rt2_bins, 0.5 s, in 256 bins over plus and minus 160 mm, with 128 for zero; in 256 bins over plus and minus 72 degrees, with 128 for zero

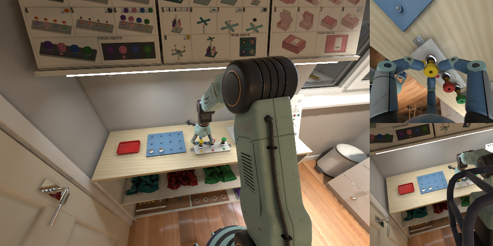R 458 -122 67, 0 0 -100, 8 -100 0, 32, tips 0 -24 132, 21 12 133, -21 12 133. Base. Head -25 42. Camera 48 175 666, 67 -31 -67, -42 -91 0

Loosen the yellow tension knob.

0 128 128 128 128 127 29 197 128 128 128 128 128 128 128 128 128 128 128 128 128 128
